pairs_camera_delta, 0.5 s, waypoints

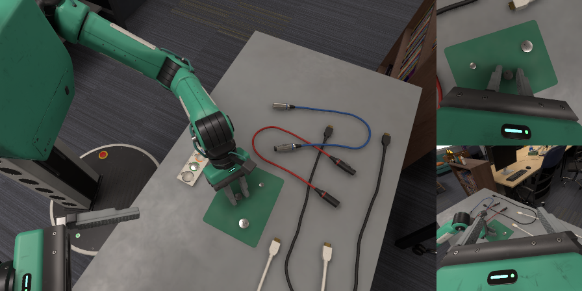R -100 141 331, 92 -10 37, 28 82 -49, 110. L 54 132 706, 31 79 53, -84 49 -24, 29. Camera 703, -2 -47 -88

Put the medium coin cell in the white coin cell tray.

R: position x=+0 y=+0 z=+0 rotation rx=-0.1 ry=+0.0 rz=+0.0 | L: position x=+0 y=-1 z=+0 rotation rx=-0.3 ry=+0.2 rz=-0.1 grip=-7
